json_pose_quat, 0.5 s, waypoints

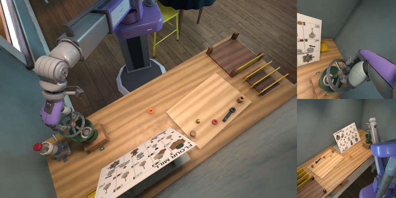R 738 -354 299, 0 0 -100, 73 -68 0, 17, tips 15 31 122, 24 64 123, 7 62 122, -8 29 64, -16 31 56. Base. Camera 980 -52 843, -42 4 -91, 25 97 -8
{"arm": {"position": [0.738, -0.354, 0.299], "rotation": [0.001, 0.918, 0.398, -0.001], "gripper": 0.017, "thumb": [0.015, 0.031, 0.122], "index": [0.024, 0.064, 0.123], "middle": [0.007, 0.062, 0.122], "ring": [-0.008, 0.029, 0.064], "little": [-0.016, 0.031, 0.056]}, "base": [0.000, 0.000, 0.000]}

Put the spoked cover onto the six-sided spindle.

{"arm": {"position": [0.739, -0.356, 0.286], "gripper": 0.003, "thumb": [0.017, 0.047, 0.116], "index": [0.023, 0.055, 0.121], "middle": [0.006, 0.053, 0.119], "ring": [-0.008, 0.029, 0.063], "little": [-0.016, 0.031, 0.058]}}
